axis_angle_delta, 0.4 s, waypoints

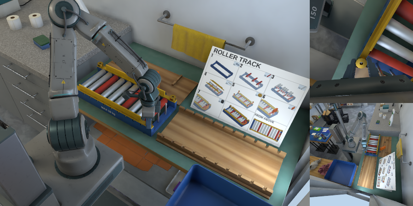R 349 -119 78, 0 1 -100, 85 53 0, 29. Base. Camera -247 -539 912, 59 39 -70, 56 -83 1

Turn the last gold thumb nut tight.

position: 0.0 0.0 0.0; rotation: -0.04 0.00 -1.00 14.5; gripper: 4.0
base: 0.0 0.0 0.0
